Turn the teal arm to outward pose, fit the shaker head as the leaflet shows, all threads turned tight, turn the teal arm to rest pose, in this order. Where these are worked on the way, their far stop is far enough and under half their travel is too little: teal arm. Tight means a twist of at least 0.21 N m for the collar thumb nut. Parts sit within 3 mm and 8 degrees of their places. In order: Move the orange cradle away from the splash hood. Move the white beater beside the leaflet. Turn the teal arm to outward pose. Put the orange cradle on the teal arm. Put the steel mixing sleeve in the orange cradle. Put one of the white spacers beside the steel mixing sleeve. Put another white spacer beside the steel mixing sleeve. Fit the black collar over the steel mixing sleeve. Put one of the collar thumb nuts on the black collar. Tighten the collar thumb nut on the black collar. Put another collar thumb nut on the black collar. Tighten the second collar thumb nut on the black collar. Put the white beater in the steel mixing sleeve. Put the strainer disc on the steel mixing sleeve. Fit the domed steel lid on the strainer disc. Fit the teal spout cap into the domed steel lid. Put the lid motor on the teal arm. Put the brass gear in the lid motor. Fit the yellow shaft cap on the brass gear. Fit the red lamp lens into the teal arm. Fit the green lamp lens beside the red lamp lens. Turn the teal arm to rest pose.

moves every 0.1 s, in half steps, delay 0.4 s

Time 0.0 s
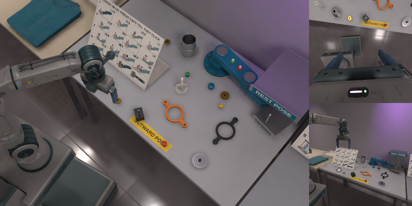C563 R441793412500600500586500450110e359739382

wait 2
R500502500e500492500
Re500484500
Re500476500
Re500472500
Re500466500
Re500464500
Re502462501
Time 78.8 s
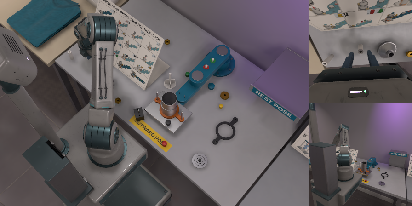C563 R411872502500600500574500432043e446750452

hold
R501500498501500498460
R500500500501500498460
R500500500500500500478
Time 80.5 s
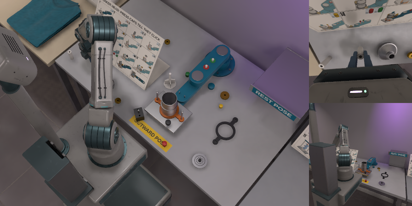C563 R413872501500600500573500431019e445750452

R585462436498520499500
R585462436498520499500
R585462436500520500500
R585460436500520500500
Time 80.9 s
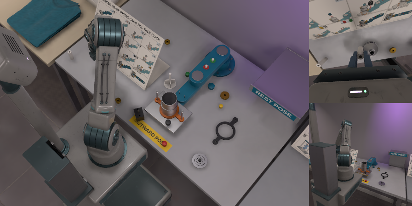C563 R425863492500600501565501424019e453738440

R585460436498520499500
R585462436498520499500
R585462436500520500500
R585462436500520500500
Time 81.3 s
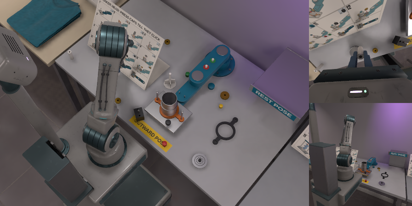C563 R446853476500600501552501414019e459728423

R585462436498520499500
R585462436497520501500
R585462436499520502500
R585462436500520500500
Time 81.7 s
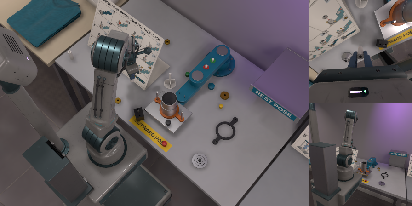C563 R465845463500600501538501408018e459721406

R585462436498520499500
R585462436498518499500
R585462436500520500500
R585464436500520500500
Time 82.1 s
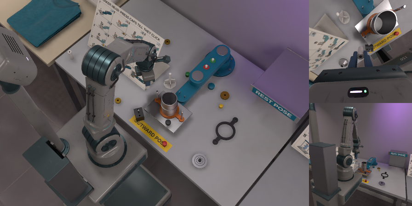C563 R484837449499600500524501403018e455718394

R581474438498518499500
R575490443498518499500
R560516455498514499500
R545538467498510499500
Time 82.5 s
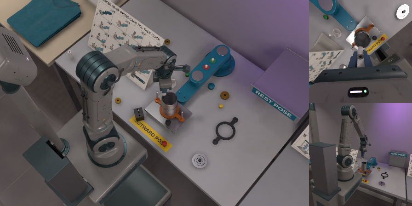C563 R502828436499600501509501400018e452716388

R526548481e546510503
R513548492501504498500
R505540496
R501530498
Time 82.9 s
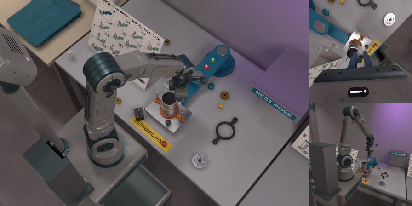C563 R517829425499600500498500400018e456717387

R500518500
hold
hold
hold
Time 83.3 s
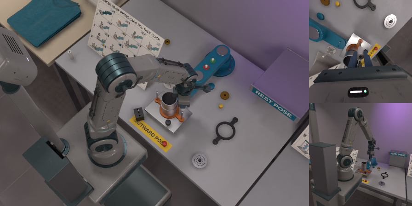C563 R520838423500600500496500400018e465719388

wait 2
R499504502
R499508502
R499508502
R500508500
R500510500
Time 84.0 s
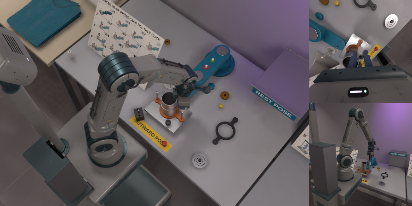C563 R520839423500600500496500400018e466720388

R500510500
R500508500
R498508499
R498510499
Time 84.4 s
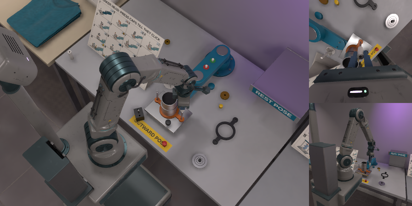C563 R519841423500600500496500400018e468720389

R500510500
hold
hold
hold
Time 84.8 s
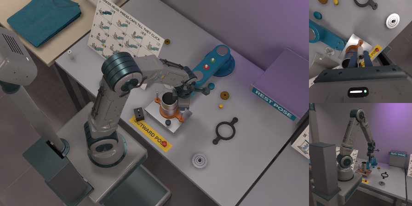C563 R519843423500600500496500400018e469720389

R500512500
R500528500
R500542500
R500550500
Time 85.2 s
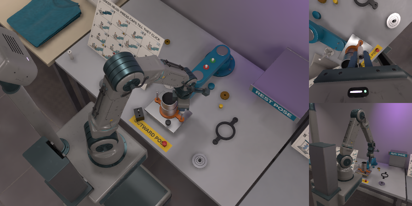C563 R519844423500600500496500400018e470721390

R500554500
R500552500
R500540500
R500526500
